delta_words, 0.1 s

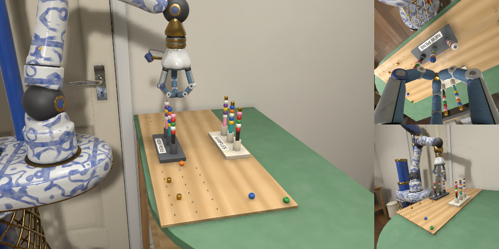R -32 260 880, -1 100 -1, 78 1 63, 8, tips 0 -12 132, 11 6 132, -10 6 132. Base. Camera 446, 0 37 93, 100 -1 0

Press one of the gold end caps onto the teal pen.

R left 6 down 1 near 1 ccw 10 close 8t500503499i495498497m505498497 B500500500
